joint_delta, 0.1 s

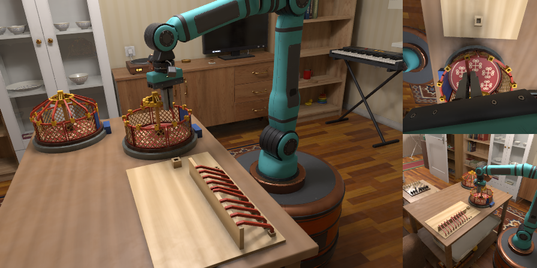R joints 31 -6 110 0 77 85, 519 -262 167, -1 0 -100, 90 -44 -1, 5. Base. Camera 1317 313 489, -80 -45 -40, -47 88 -6

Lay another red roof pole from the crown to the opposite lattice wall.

R499502510500488501495 B500500500
